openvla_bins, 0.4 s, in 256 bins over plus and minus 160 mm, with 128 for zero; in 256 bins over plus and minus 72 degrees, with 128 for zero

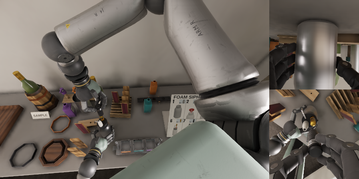R -172 78 536, 13 69 72, 61 -62 49, 21, tips 0 -18 144, 23 11 145, 0 20 147, -23 12 145. L -182 252 727, 12 -44 89, -99 -10 8, 67, tips 0 45 145, 23 -39 146, 0 -39 146, -23 -37 146. Base. Head -30 50. Camera 785, 0 -64 -77

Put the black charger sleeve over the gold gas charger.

117 130 139 131 130 127 11 128 128 128 128 128 128 128 128 128 128 128 128 128 128 128 128 128 128 105 128 128 128 128 128 128 128 128 128 128 128 128 128 128 128 128 128
